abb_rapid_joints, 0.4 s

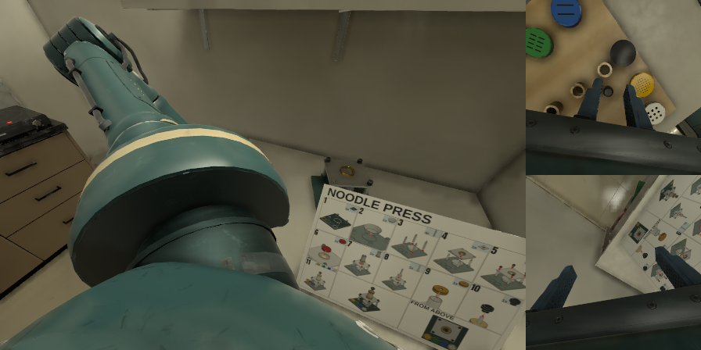R joints 132 27 -115 104 -55 80 -115, 407 -91 360, 0 0 -100, 0 100 0, 110. L joints 43 119 -104 127 -115 14 12, 179 472 72, 32 -6 -94, -15 -99 1, 30. Torso joints 473. Base. Head 66 42. Camera 62 77 588, 30 69 -66, 92 -40 0
T_ROB_R: MoveAbsJ [131.9,27.0,-115.1,103.8,-54.7,79.5,-114.8], vmax, fine, tool0;
T_ROB_R: g_MoveTo 110.0;
T_ROB_L: MoveAbsJ [43.1,119.4,-103.6,127.0,-115.4,13.9,12.3], vmax, fine, tool0;
T_ROB_L: g_MoveTo 30.5;
Set_torso [472.6];
Set_base [0.0,0.0,0.0];
Set_head [66.4,41.6];

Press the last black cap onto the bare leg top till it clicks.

T_ROB_L: MoveAbsJ [46.3,117.9,-109.1,125.0,-119.9,12.9,14.7], vmax, fine, tool0;
Set_base [0.1,0.0,0.0];
